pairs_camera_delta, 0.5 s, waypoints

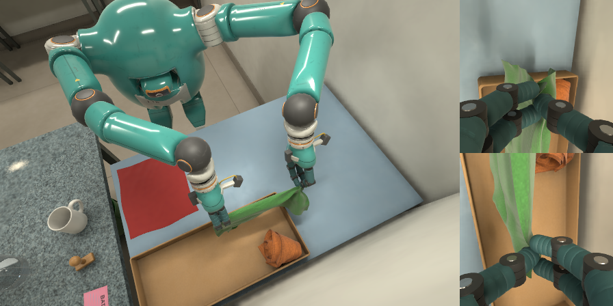R -23 177 613, 21 74 64, 34 56 -76, 0, tips 0 -6 145, 12 3 146, -12 4 146. L 200 80 650, 22 73 65, 35 56 -75, 0, tips 0 6 145, 12 -6 147, -12 -2 147. Base. Camera 833, -5 -45 -89

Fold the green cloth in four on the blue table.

R: position x=+1 y=-1 z=+1 thumb thumb_x=+0 thumb_y=+15 thumb_z=-8 index index_x=+0 index_y=-12 index_z=-6 middle middle_x=+0 middle_y=-12 middle_z=-6 | L: position x=+0 y=-1 z=+0 thumb thumb_x=+0 thumb_y=-18 thumb_z=-10 index index_x=+0 index_y=+16 index_z=-7 middle middle_x=+0 middle_y=+14 middle_z=-7 | base forward=+0 left=+0 turn_left=+0.0
